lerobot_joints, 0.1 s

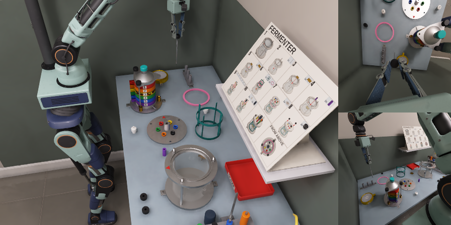R joints 7 39 43 75 -26 78 -75, 560 183 338, -2 -1 -100, -93 -36 2, 25. Torso joints 431. Base. Camera 235 -1204 1065, 15 73 -67, 98 -20 0
{"j1.pos": 6.8, "j2.pos": 38.7, "j3.pos": 43.2, "j4.pos": 74.9, "j5.pos": -26.0, "j6.pos": 77.6, "j7.pos": -75.0, "grip.pos": 18, "t1.pos": 431.2, "forward.pos": 0.0, "left.pos": 0.0, "turn_left.pos": 0.0}

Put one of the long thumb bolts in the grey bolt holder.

{"j1.pos": -2.9, "j2.pos": 46.5, "j3.pos": 36.1, "j4.pos": 61.5, "j5.pos": -25.9, "j6.pos": 79.5, "j7.pos": -54.2, "grip.pos": 0, "t1.pos": 431.2, "forward.pos": 0.0, "left.pos": 0.0, "turn_left.pos": 0.0}
